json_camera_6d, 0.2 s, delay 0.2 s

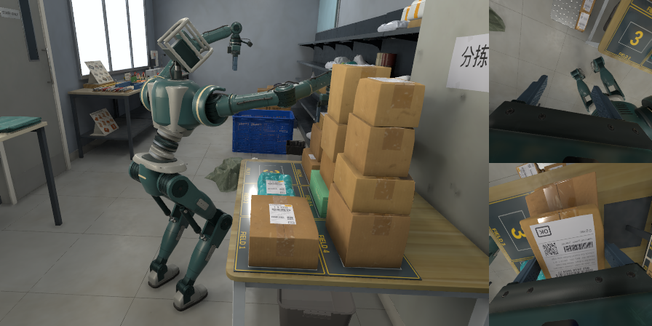R 407 -204 1516, -3 94 34, 100 3 -1, 100. L -56 -540 1809, -5 94 33, 9 33 -94, 84. Base. Camera 1307, 3 -94 -34
{"right": {"position": [0.407, -0.204, 1.516], "rotation": [0.018, -0.340, 0.940, 0.999, 0.031, -0.007], "gripper": 0.100}, "left": {"position": [-0.056, -0.540, 1.809], "rotation": [0.994, 0.020, 0.106, 0.093, 0.335, -0.938], "gripper": 0.084}, "base": [0.000, 0.000, 0.000]}

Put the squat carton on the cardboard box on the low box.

{"right": {"position": [0.407, -0.204, 1.516], "rotation": [0.019, -0.338, 0.941, 0.999, 0.031, -0.009], "gripper": 0.110}, "left": {"position": [-0.056, -0.540, 1.809], "rotation": [0.994, 0.021, 0.105, 0.093, 0.335, -0.938], "gripper": 0.084}, "base": [0.000, 0.000, 0.000]}
